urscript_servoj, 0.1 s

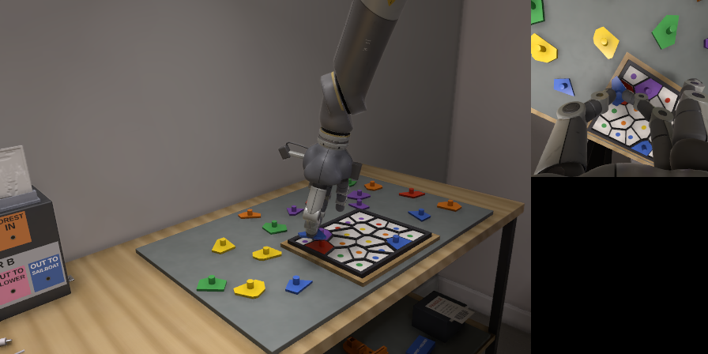R joints -41 46 -45 117 61 39 10, 587 45 86, 20 5 -98, 27 -96 0, 9, tips 0 -18 176, 30 111 168, 0 14 178, -30 111 167. Torso joints 873. Base. Camera 136 787 487, 58 -75 -32, -80 -60 -4
servoj([-0.7194, 0.8110, -0.7854, 2.0452, 1.0650, 0.6860, 0.1798])
rq_move(240)
set_thumb([0.000, -0.018, 0.176])
set_index([0.030, 0.111, 0.168])
set_middle([0.000, 0.014, 0.178])
set_ring([-0.030, 0.111, 0.167])
set_torso([0.873])
set_base([0.000, 0.000, 0.0000])

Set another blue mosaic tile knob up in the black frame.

servoj([-0.6738, 0.7309, -0.7734, 2.1943, 1.1516, 0.6267, 0.0237])
rq_move(255)
set_thumb([0.000, -0.015, 0.175])
set_index([0.030, 0.117, 0.163])
set_middle([0.000, 0.008, 0.177])
set_base([0.000, 0.000, -0.0001])
